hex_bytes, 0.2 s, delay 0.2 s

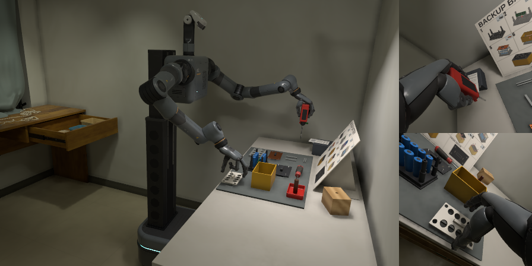R 178 558 1291, 1 100 0, 92 -1 -40, 90, tips 17 -7 124, 28 100 125, 6 100 125, -13 40 67. L 641 369 1734, 2 100 1, -98 2 17, 36, tips 13 -21 123, 26 -72 125, 6 -74 125, -14 -67 121. Base. Camera 613, 1 28 96, 100 -3 0

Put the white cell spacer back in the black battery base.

8177E88C78027FF839105800800800800800800800800800800800800800800800800800800C84800800800800800800800800800800800800800800800
